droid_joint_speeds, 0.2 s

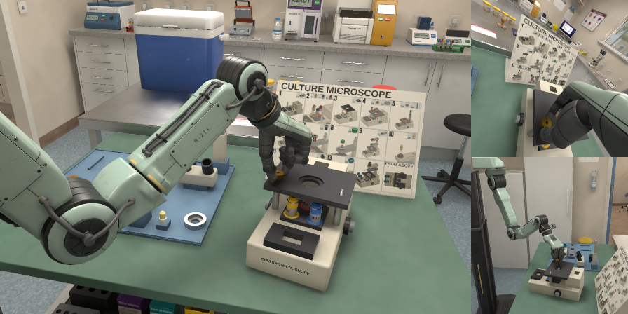R joints 52 23 101 -2 -86 2, 477 -481 168, 1 -2 -100, 58 -81 2, 9, tips 18 36 149, 21 75 150, 8 54 85, -14 50 75. Torso joints 743. Camera -233 -367 561, 89 -2 -45, -1 -100 3

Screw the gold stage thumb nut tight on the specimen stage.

[0.00, 0.00, 0.00, 0.00, 0.00, 0.00, 0.87, -0.021, -0.090, 0.017, -0.008, 0.085, 0.017, 0.000, 0.000, 0.000, 0.000, 0.000, 0.000, 0.000]
